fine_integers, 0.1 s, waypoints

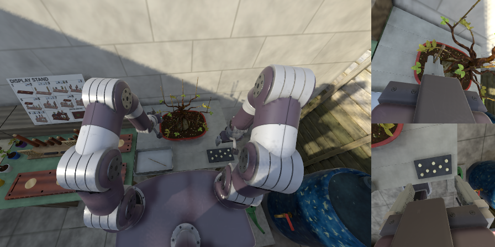R 303 -284 209, 13 -5 -99, -1 -100 5, 94. L 516 78 237, 72 -18 -67, 0 -97 26, 2. Base. Camera 11 -13 889, 55 -8 -83, -15 -99 0
30269,-28398,20860,30851,-169,1947,9400,51645,7835,23658,26708,1466,11255,239,0,0,0

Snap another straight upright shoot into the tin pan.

30288,-28299,20884,30867,-162,1751,9400,51768,8544,23576,26062,3865,10813,32,-7,9,3
